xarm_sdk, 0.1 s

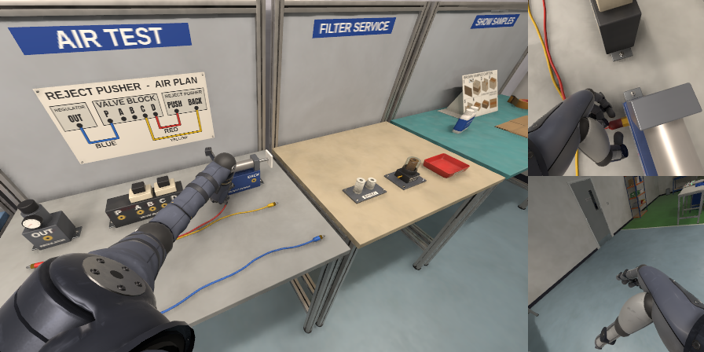R 383 -402 523, 80 -16 -57, -19 -98 0, 96, tips 15 -12 123, 21 106 124, 4 106 125, -13 107 122, -28 104 102. L 549 571 35, 63 11 -77, 75 -33 57, 15, tips 17 -26 107, 17 -68 108, 6 -43 74, -10 -40 66, -21 -39 60. Base. Head 37 38. Camera 119 52 645, 63 47 -62, 60 -80 0
right.set_servo_cartesian([383.0, -401.7, 523.3, -179.9, -55.0, -11.1])
right.set_gripper_position(850)
right.move_thumb(14.9, -11.9, 123.1)
right.move_index(21.1, 105.6, 124.2)
right.move_middle(3.9, 106.2, 125.3)
right.move_ring(-12.6, 106.7, 121.6)
right.move_little(-28.2, 104.4, 102.2)
left.set_servo_cartesian([549.4, 571.3, 34.6, 143.5, -16.8, 78.7])
left.set_gripper_position(134)
left.move_thumb(17.0, -25.7, 106.6)
left.move_index(17.1, -68.2, 107.6)
left.move_middle(6.5, -43.5, 73.8)
left.move_ring(-9.8, -40.2, 65.9)
left.move_little(-21.3, -38.8, 59.5)
base.move(0.0, 0.0, 0.0)
head.move(37.1, 38.3)

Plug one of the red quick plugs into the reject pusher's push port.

right.set_servo_cartesian([383.0, -401.5, 523.3, -179.9, -55.0, -11.1])
left.set_servo_cartesian([545.0, 569.0, 39.5, 143.5, -16.8, 78.2])
left.set_gripper_position(135)
left.move_thumb(17.4, -25.5, 107.4)
left.move_index(17.0, -68.0, 107.6)
left.move_middle(6.4, -43.6, 73.3)
left.move_ring(-9.9, -40.2, 66.2)
left.move_little(-20.8, -39.0, 59.0)
base.move(0.3, 0.0, 0.0)
